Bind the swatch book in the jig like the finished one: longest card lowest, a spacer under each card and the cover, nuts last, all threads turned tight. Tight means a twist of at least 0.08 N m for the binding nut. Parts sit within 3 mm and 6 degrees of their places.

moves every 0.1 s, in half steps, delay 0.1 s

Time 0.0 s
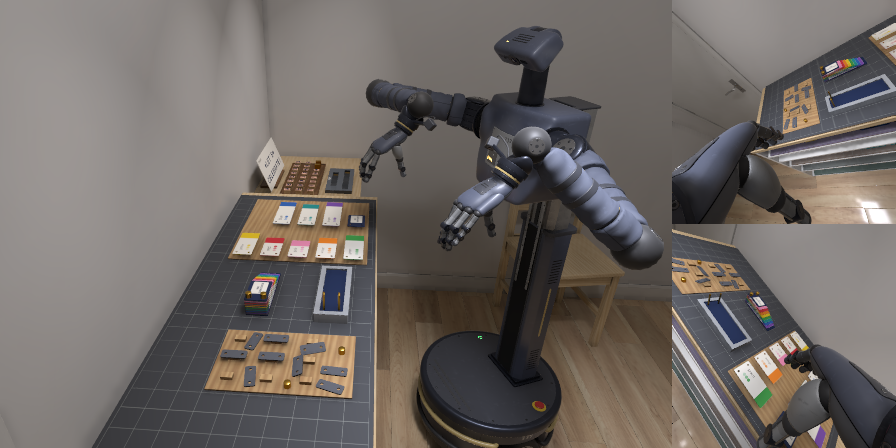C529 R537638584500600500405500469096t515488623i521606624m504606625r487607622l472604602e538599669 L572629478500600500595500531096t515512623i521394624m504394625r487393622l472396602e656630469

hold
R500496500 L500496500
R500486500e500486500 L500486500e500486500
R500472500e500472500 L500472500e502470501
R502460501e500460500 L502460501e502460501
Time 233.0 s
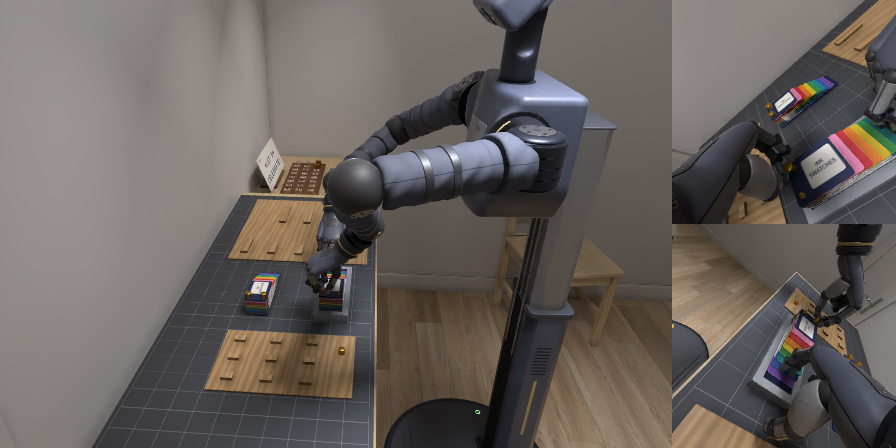C529 R503688547499600499492499400067t515505624i524588625m506587625r490541566l478539559e551618630 L495679499500600500599500489000t506461622i525441626m505451623r490457556l478458551e510582433

Rm500507502 Lt502505500i500496500m500493501
Lt503508501i500494500m500485502r500500503l501501504
Lt504506502i499496500m501482503r500501504l500501503
Lt504504502i499499500m501482503r500502507l501502506
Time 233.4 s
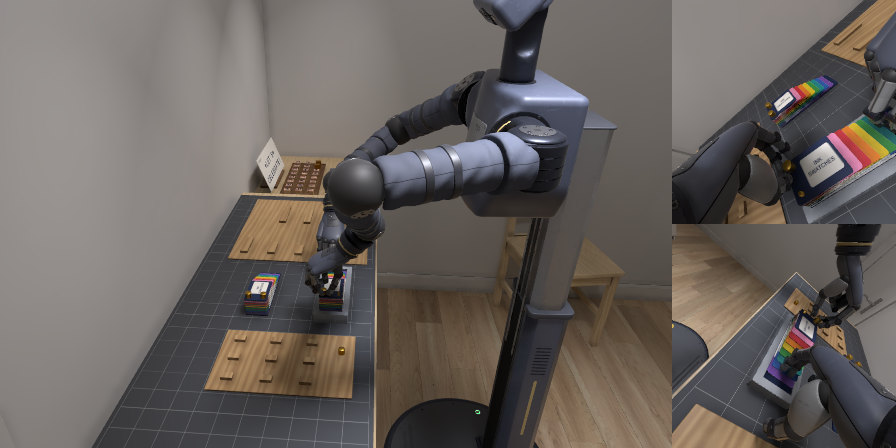C529 R503688547499600499492499400068t515505624i524588625m506588625r490541566l478539559e551618630 L495679499500600500599500489012t510468623i525435626m505445623r490457557l478459552e510582433

Lm501493501r500501504l500501503
Lt502501500m500502500r499499503l500500503
Rm500505501 Lm500505500r500500502l500500502
Lr500500502
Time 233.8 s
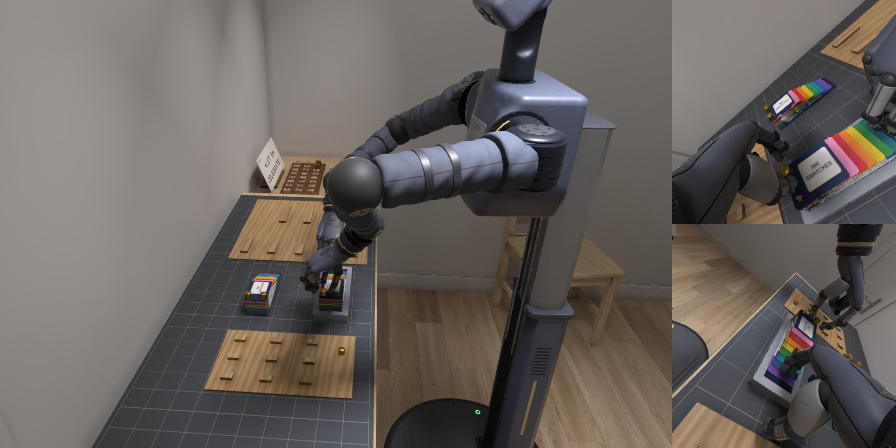C529 R503688548499600498492498400068t515505624i524588625m506589626r490541566l478539559e551618630 L495678501500600500599500489024t514472625i524434626m506430625r490459563l478460557e510582434

hold
Lr500501501l501500501
Rm500505501 Lt500502500i500498499m500498500r500501501
L499498497r500501501
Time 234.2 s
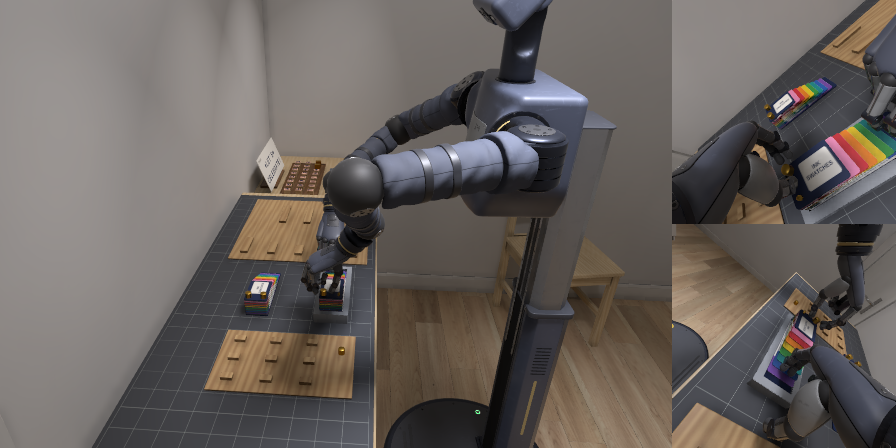C529 R503688548499600498492498400068t515505624i524588625m506589625r490541566l478539559e551618630 L495678500500600500599500489023t515472624i524434626m506434625r490459565l478461559e510582434

L499496497
L498490499
L498486499500496500500
L500484494500474500500
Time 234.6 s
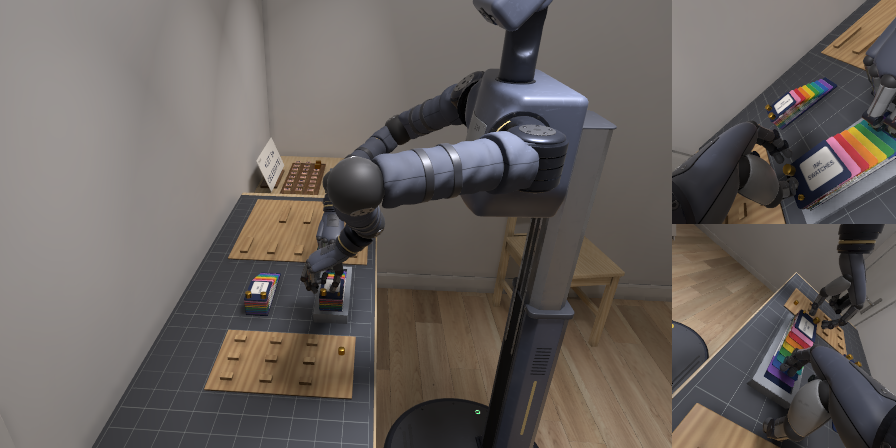C529 R503688548499600498492498400068t515505624i524588625m506589625r490541566l478539559e551618630 L495677500500600500599500489027t514474624i524432625m506432625r490460566l479461559e510581433

L502482488500448500500t501500500
Rm500504501 L505486485500426500500
L504492480500412500500
L506496477500406500500
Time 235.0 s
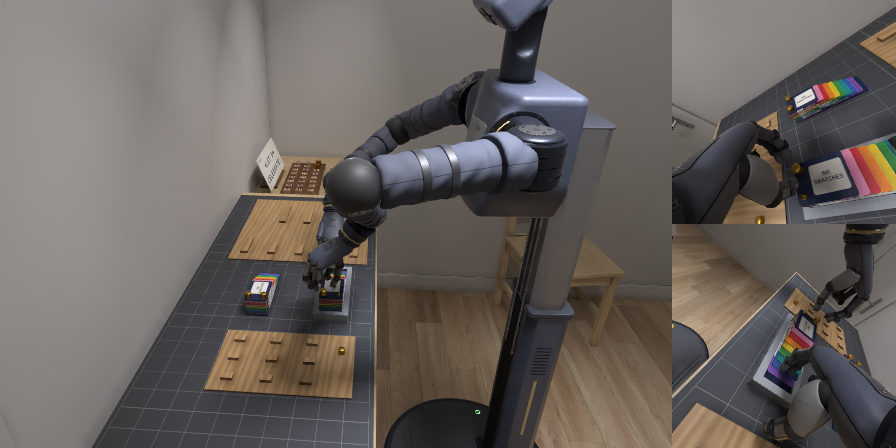C529 R503688548499600498492498400068t515505624i524588625m506589625r490541566l478539559e551618630 L495673498500600501597500524027t515474624i524432625m506432625r490460566l479461559e509583436

L506498475498406499500
L506502475499406497500
L504504474501406498500e496506524
L504502474500406500500e492482531
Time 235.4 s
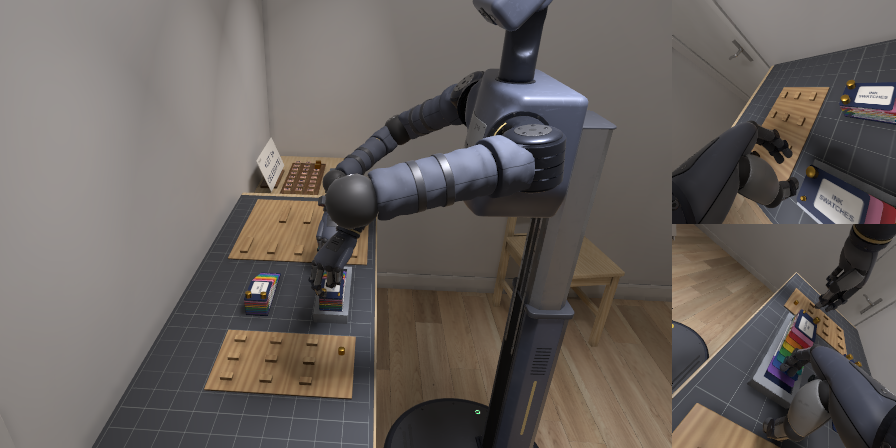C529 R503688548499600498492498400068t515505624i524588625m506589625r490541566l478539559e551618630 L497673493500600500557500582027t515474624i524432625m506432625r490460566l479461559e509593441

L504500476498406499500e493478521
L506502477500406500500e499498504
L504504476500406500500e505516485
L505506472501406498500e510526470
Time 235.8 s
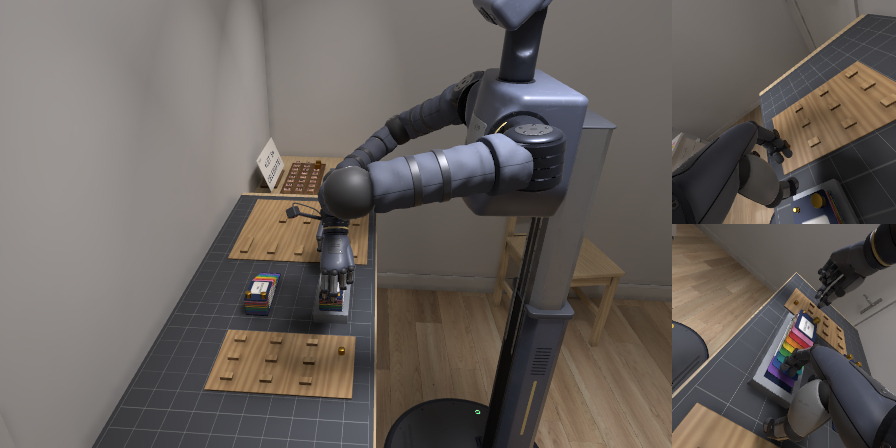C529 R503688548499600498492498400068t515505624i524588625m506589625r490541566l478539559e551618630 L499673488499600500489500599027t515474624i524432625m506432625r490460566l479461559e508590444

L505506472500406500500e514524458
Rm500503501 L506508475500406500500e515522454
L506510477500406500500e520520448
L504512476500406500500e524518441
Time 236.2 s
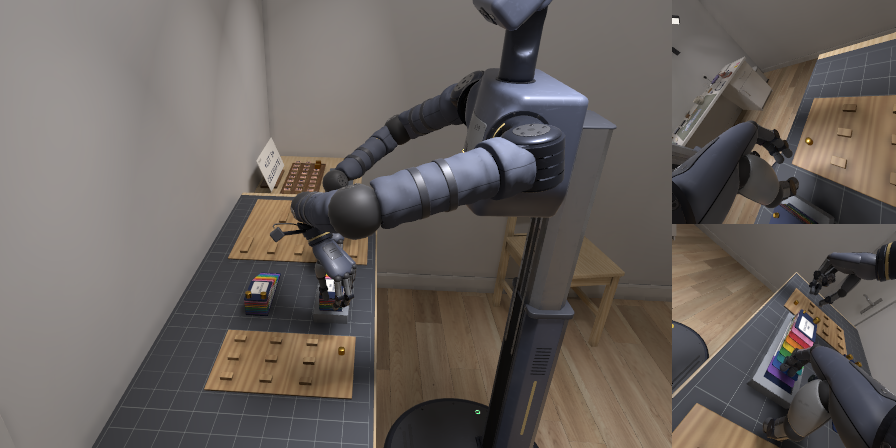C529 R503688548499600498492498400068t515505624i524588625m506588625r490541566l478539559e551618630 L500674482500600500426500567027t515474624i524432625m506432625r490460566l479461559e511595436

L506514477502406501500e528516436
Rm499503502 L505516479502406501500e536522430
L505516479500408500500e546524425
L504516480500408500500e550520426
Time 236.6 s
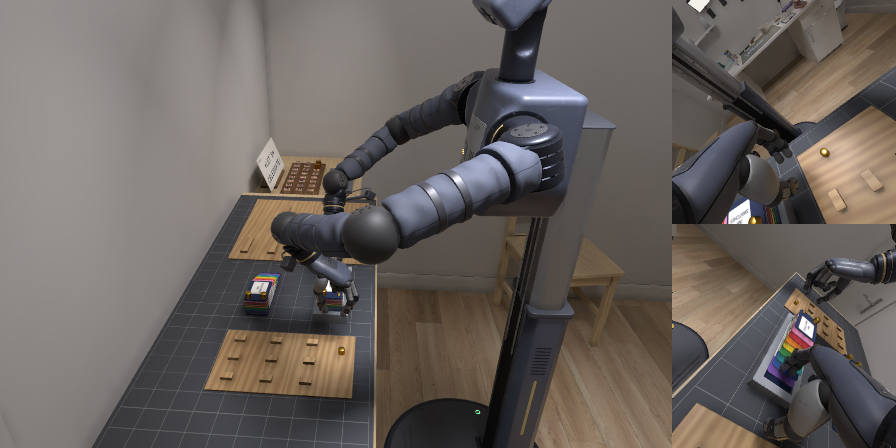C529 R503688548499600498492498400068t515505624i524588625m506588625r490541566l478539559e551618630 L502677477500600500400500500027t515474624i524432625m506432625r490460566l479461559e517599422

Rm500504502 L504516480502406501500e555510424
L504518480502406501500e559502425
L504518480500406500500
L504516480502406501500
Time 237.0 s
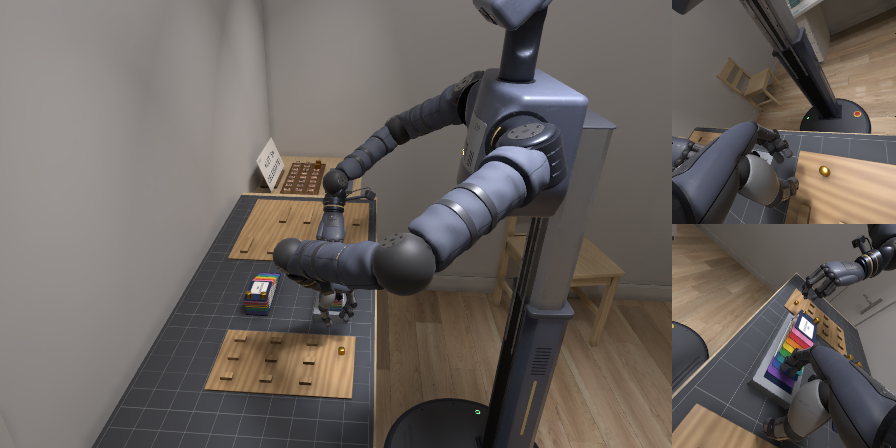C529 R503688548499600498493498400068t515505624i524588625m506588626r490541566l478539559e551618630 L503681473500600500424500434027t515474624i524432625m506432625r490460566l479461559e529602406

Rm500504501 L504516480502406501500
L504518480500406500500
L506518483500410500500
L505514485502420501500
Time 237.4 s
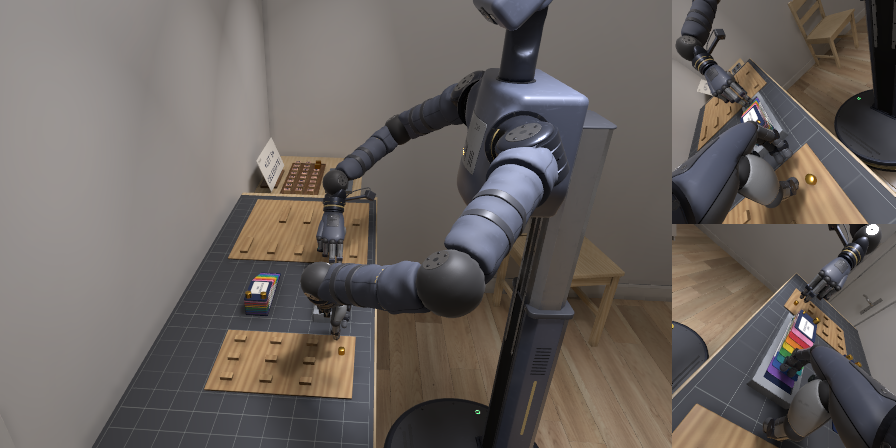C529 R503688548499600498492498400068t515505624i524588625m506588626r490541566l478539559e551618630 L504684468500600499487499401027t515474624i524432625m506432625r490460566l479461559e544600393

L504510489502436501500
L503508492500464500500
L501506496
L499504497
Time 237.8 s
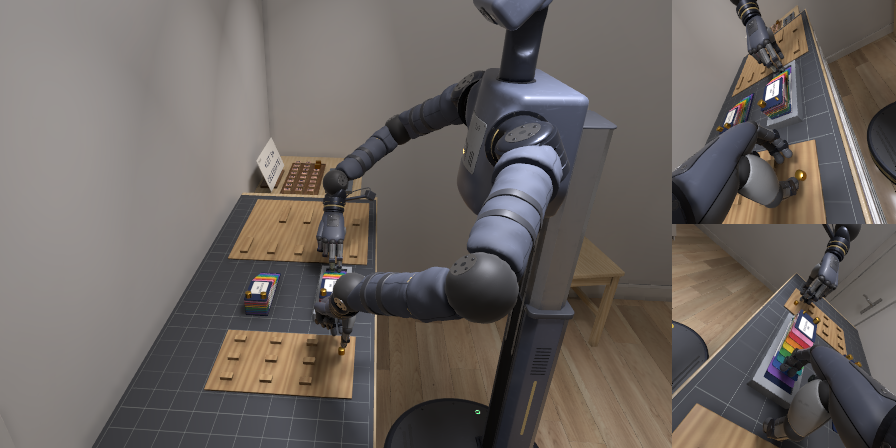C529 R503688548499600498492498400068t515505624i524588625m506588625r490541566l478539559e551618630 L505687466500600500533500406027t515474624i524432625m506432625r490460566l479461559e551598387

hold
Rm500504501
L498502499
L498504499
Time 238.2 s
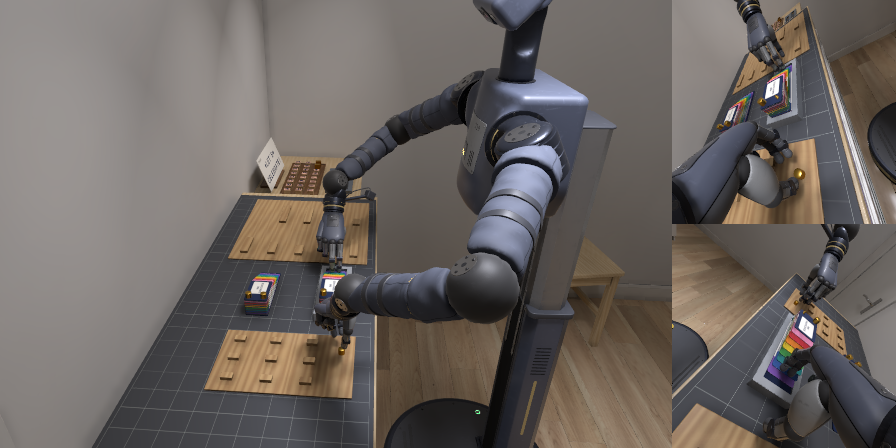C529 R503688548499600498492498400068t515505624i524588625m506588625r490541566l478539559e551618630 L505687465500600500533500406027t515474624i524432625m506432625r490460566l479461559e551598387

L501512498
L501522496
L501528496
L499530497e491510508
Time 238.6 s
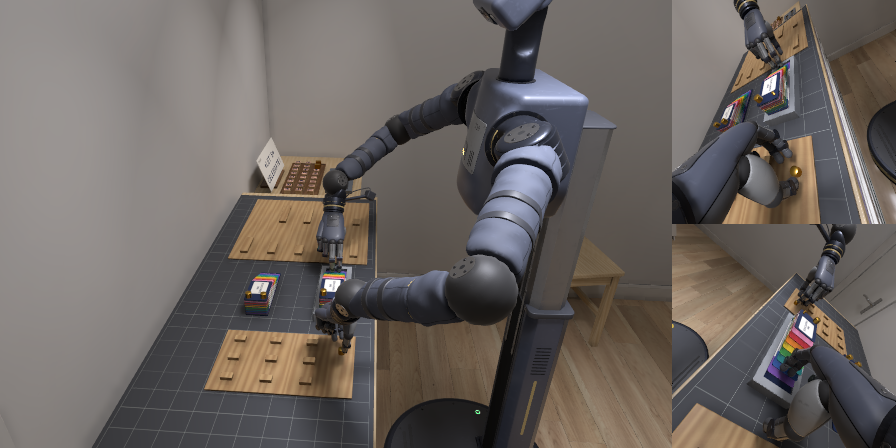C529 R503688548499600498492498400068t515505624i524588625m506588625r490541566l478539559e551618630 L506690465500600500533500406027t515474624i524432625m506432625r490460566l479461559e551599388

L498524499e492506506
L498514499e494504504
hold
L500502500
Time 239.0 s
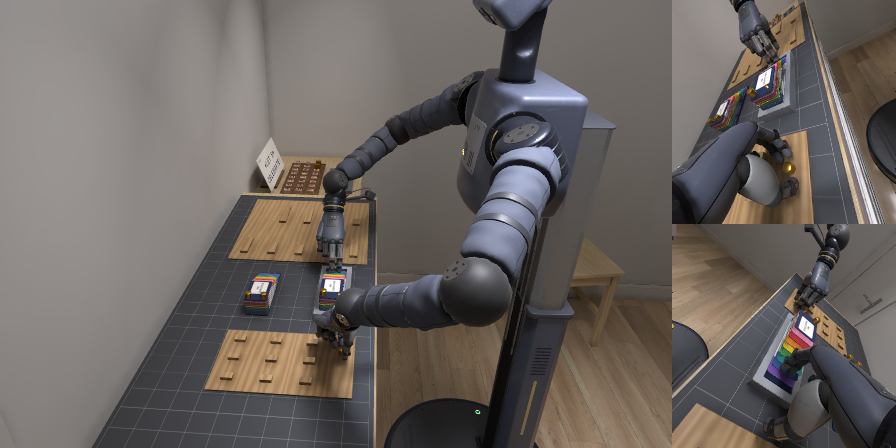C529 R503688548499600498492498400068t515505624i524588625m506588625r490541566l478539559e551618630 L506695465500600500533500406027t515474624i524432625m506432625r490460566l479461559e549601389

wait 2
Lt500496500i500503500m500504500
Lt500489500i500511500m500512500
Lm500511500
Lt500496499i499501500m500502499
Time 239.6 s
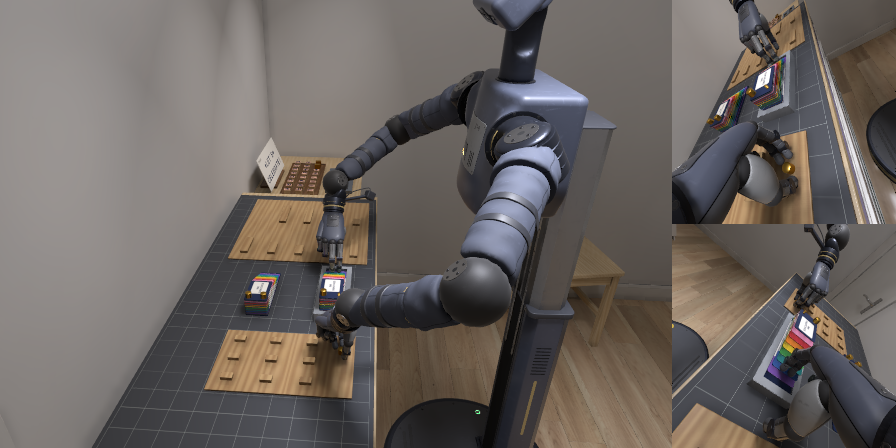C529 R503688548499600498492498400068t515505624i524588625m506588625r490541566l478539559e551618630 L506695465500600500533500406019t515470624i524436625m506437626r490460566l479461559e549601389

Lt501492497i499502499m500503498r500499498l500500498
Lt501489496i499504498m500504497r500500497
Lm500505498r500500497l501500497
Lt500492498r500500497
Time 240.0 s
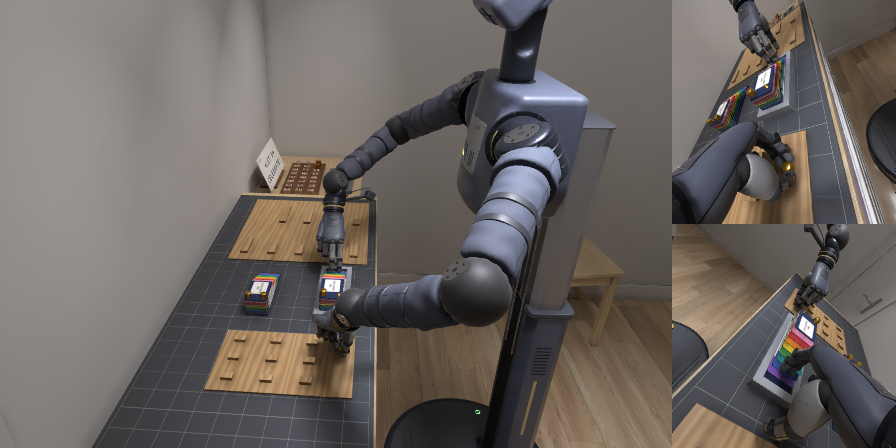C529 R503688548499600498492498400068t515505624i524588625m506588625r490541566l478539559e551618630 L506695465500600500533500406009t516464623i524440625m506441625r490460564l479460558e549601389

L497500501r500500497l501500498
L497496501r500500497l500500498
L498490499r500500497l500500498
Rm501504501 L498482499
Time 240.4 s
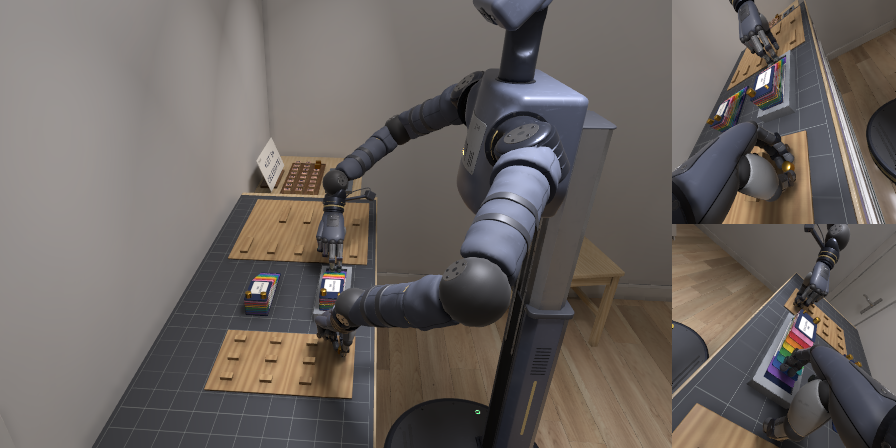C529 R503688548499600498492498400068t515505624i524588625m506588625r490541566l478539559e551618630 L506694465500600500533500406008t515464624i524441625m506441625r490460561l479460555e549601389

L498476499r500499497l500499498
L498468499
L500466500
L500478500r499499499l500499499
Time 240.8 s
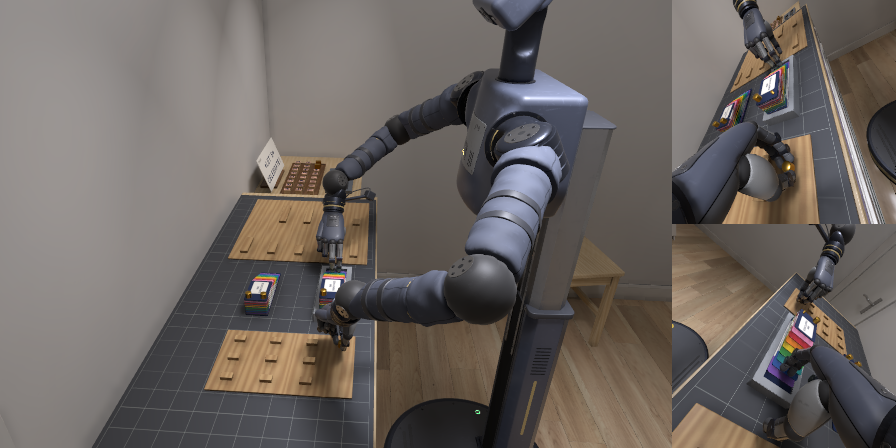C529 R503688548499600498492498400068t515505624i524588625m507588625r490541566l478539559e551618630 L506689465500600500533500406008t515464624i524441625m506441625r491459557l479460553e551598387

hold
Rm500503501
Lr500498499l500499499
Rm499503502 L497500501500502500500
L497492508502510501500
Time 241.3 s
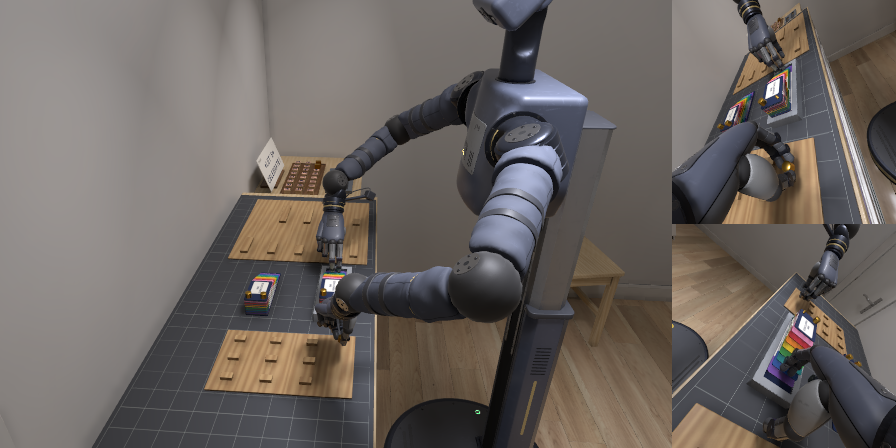C529 R503688548499600498492498400068t515505624i524588625m507588625r490541566l478539559e551618630 L506686465500600500533500406008t515464624i524441625m506441625r490458556l478458551e552597387

L497482516502520501500
L497468527500530500500
L497456539498536499500
L497450558498538499500
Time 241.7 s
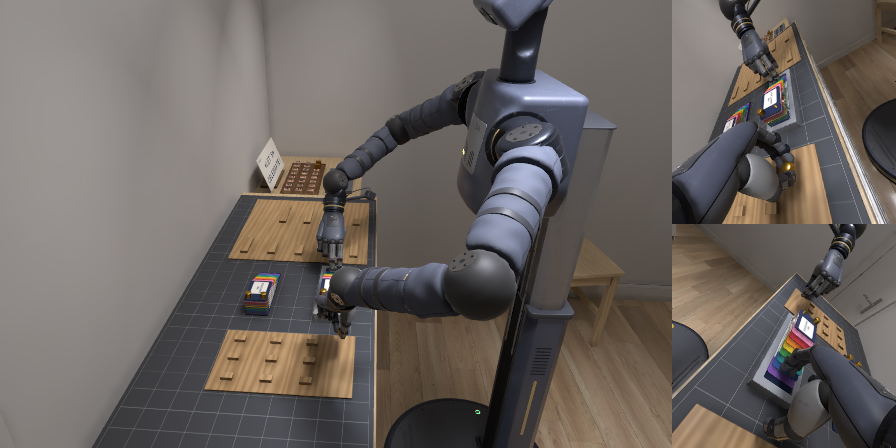C529 R503688547499600498492498400068t515505624i524588625m506588625r490541566l478539559e551618630 L505682468500600500520500402008t515464624i524441625m506441625r490457556l478458551e549597388

Rm500504501 L495450577500536500500
L494468587501536498500e432504553
L494490589501536498500e427512566
L495502578500532500500e439514564
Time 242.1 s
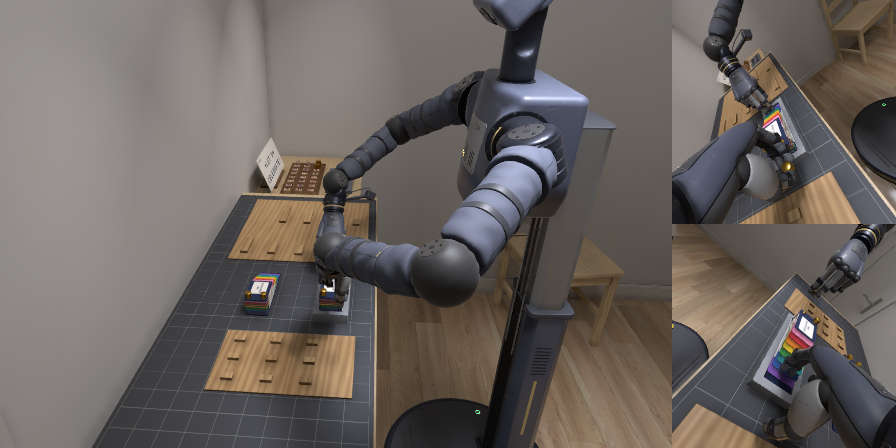C529 R503688548499600498492498400068t515505624i524588625m506588625r490541566l478539559e551618630 L505672483500600500491500400008t515464624i524441625m506441625r490457556l478458551e537597396

L497504560500526500500
Rm500504501 L498502537500514500500
L499502521
L499502508
